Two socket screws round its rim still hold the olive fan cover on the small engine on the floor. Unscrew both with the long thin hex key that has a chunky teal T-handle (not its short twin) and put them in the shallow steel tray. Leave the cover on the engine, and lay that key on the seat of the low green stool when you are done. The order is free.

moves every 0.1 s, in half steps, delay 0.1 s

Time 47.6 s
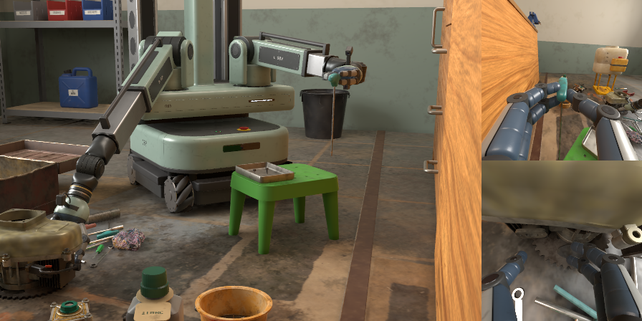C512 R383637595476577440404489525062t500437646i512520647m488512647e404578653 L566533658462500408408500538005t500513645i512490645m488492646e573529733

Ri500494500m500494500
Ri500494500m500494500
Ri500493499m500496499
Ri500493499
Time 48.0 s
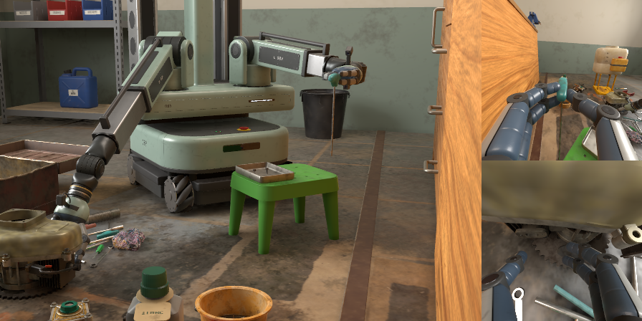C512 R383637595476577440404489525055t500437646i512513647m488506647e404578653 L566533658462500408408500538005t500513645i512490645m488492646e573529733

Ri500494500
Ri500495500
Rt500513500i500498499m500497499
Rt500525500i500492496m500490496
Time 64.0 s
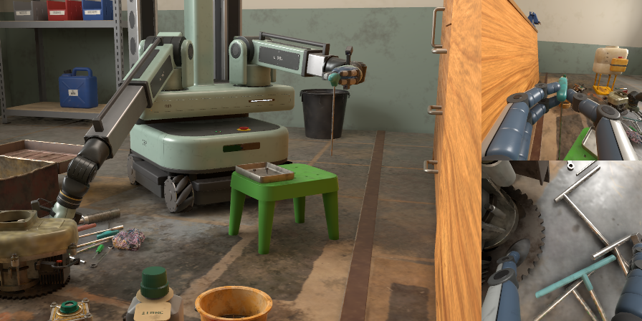C512 R371643610457590496467489594126t500425646i512602630m488602630e403578635 L566533658462500408408500538005t500513645i512490645m488492646e573529733

hold
hold
Rt500497498
hold
hold
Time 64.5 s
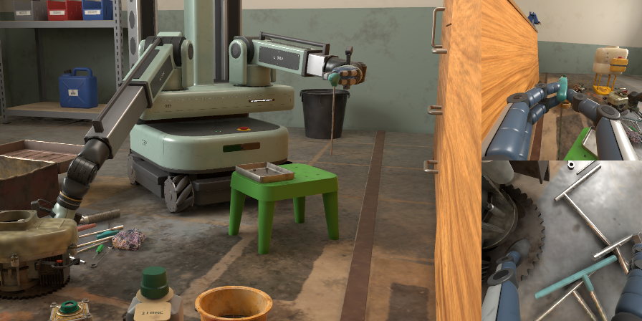C512 R371644610457590495467489594126t500423644i512602630m488602630e403578635 L566533658462500408408500538005t500513645i512490645m488492646e573529733

R504498499
R508498499
R514498497
R516498496
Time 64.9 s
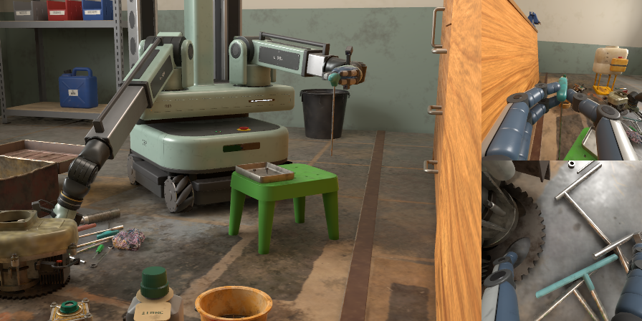C512 R372644610457590496467489594126t500422644i512602630m488602630e404578635 L566533658462500408408500538005t500513645i512490645m488492646e573529733

R518498495
R518498495
R518498495
R518498497
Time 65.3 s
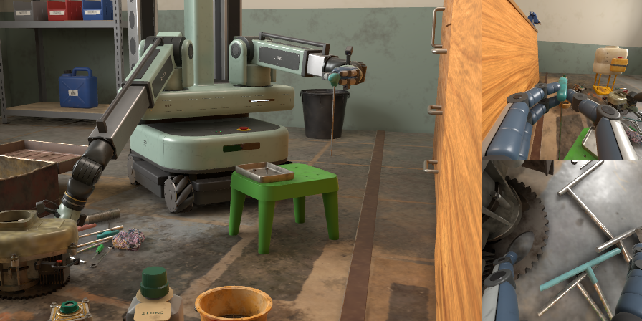C512 R375644609457590496467488594126t500423644i512602630m488602630e407578634 L566533658462500408408500538005t500513645i512490645m488492646e573529733

R518498497
R519500495
R521500494
R521500494
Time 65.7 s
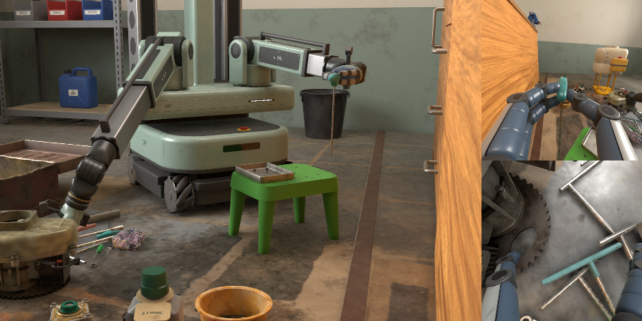C512 R377644609456590496468489594126t500428646i512602630m488602630e409578634 L566532658462500408408500538005t500513645i512490645m488492646e573529733

R523502493
R523502493
R525502493
R524504495
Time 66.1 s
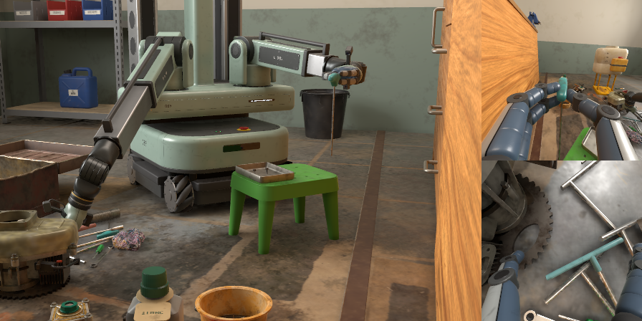C512 R379643609456590496469489594126t500432647i512602630m488602630e410578634 L566533658462500408408500538005t500513645i512490645m488492646e573529733

R519504495
hold
R514506497
hold
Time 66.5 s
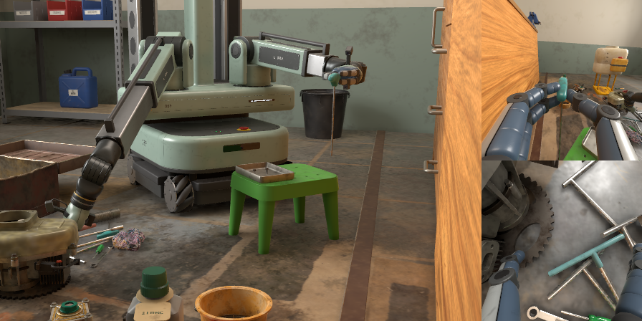C512 R381643608456590496470490595126t500433648i512602630m488602630e412578633 L566533658462500408408500538005t500513645i512490645m488492646e573529733

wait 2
R510510498
R510512498
R510514498
hold
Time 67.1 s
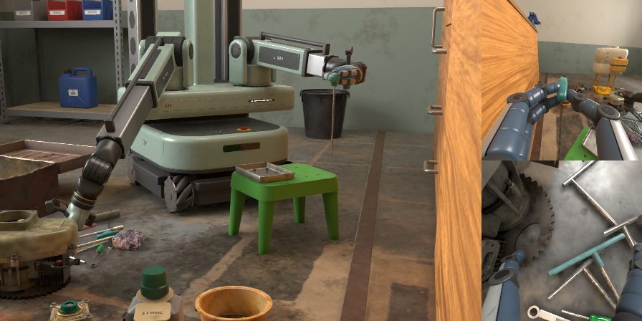C512 R381643608456590495470490595126t500433648i512602630m488602630e412578633 L566532659462500408408500538005t500513645i512490645m488492646e573529733

hold
R514514497
R518512495
R522512496
R526512494
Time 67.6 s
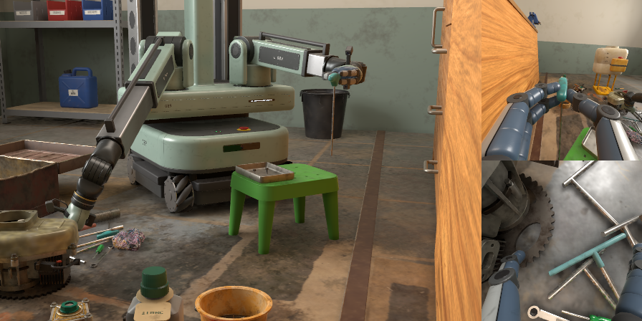C512 R381643608456590494470491595126t500433648i512602630m488602630e412578634 L566532659462500408408500538005t500513645i512490645m488492646e573529733

R528512496
R528514496
R528514496
R529514497
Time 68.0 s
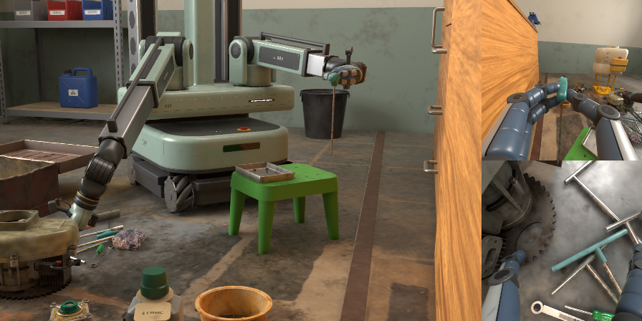C512 R383643607456590494470492595126t500433648i512602630m488602630e414578633 L566532659462500408408500538005t500513645i512490645m488492646e573529733

R529514497
R527514498
hold
hold
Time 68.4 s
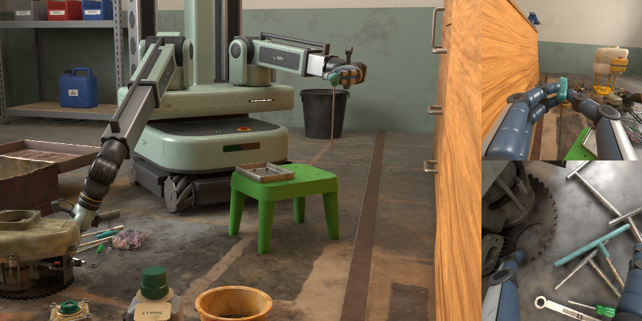C512 R385643607456590494471492595126t500431647i512602630m488602630e416578633 L566532659462500408408500538005t500513645i512490645m488492646e573529733

hold
R505512502
R498512505
R490508506
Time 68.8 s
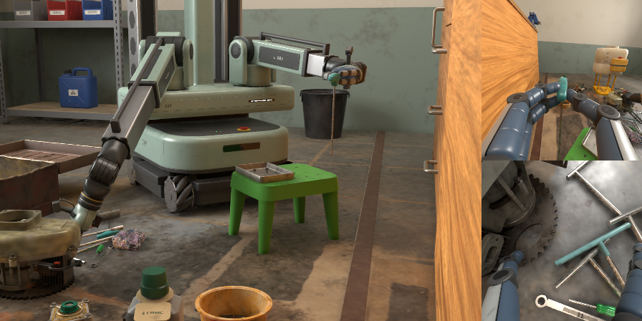C512 R385643607456590494471492595126t500430647i512602630m488602630e416578633 L566532659462500408408500538005t500513645i512490645m488492646e573529733

R485504506
R481498505
R478492504 L500498500
R482492503t500497499
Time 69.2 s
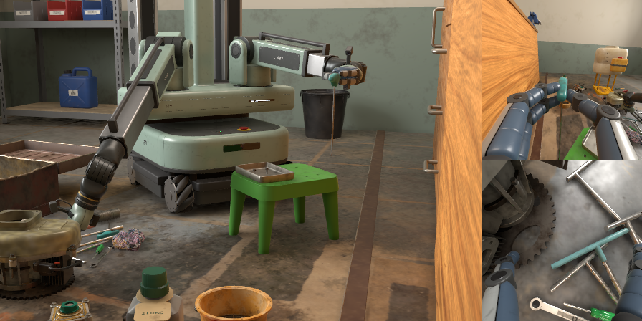C512 R383643608457590494467490594126t500424644i512602630m488602630e414578634 L566532658462500408408500538005t500513645i512490645m488492646e573529733

hold
R496496500
hold
hold
